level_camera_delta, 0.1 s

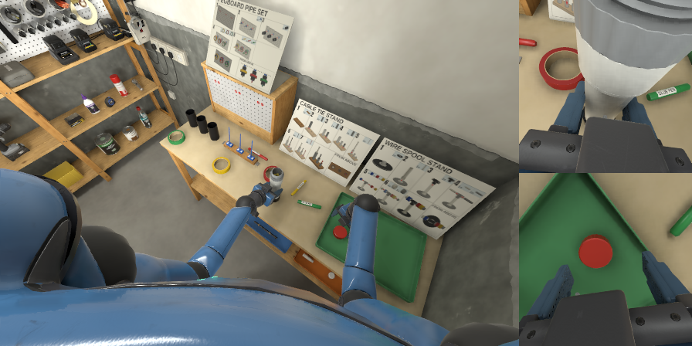R 354 858 297, -1 100 4, -44 -4 89, 94. L 72 843 468, 56 53 64, 75 0 -66, 49. Base. Camera 944, 0 84 55, 100 0 0

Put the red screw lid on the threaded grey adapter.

R512510494496506499500 L500500500500500500490 B500500500
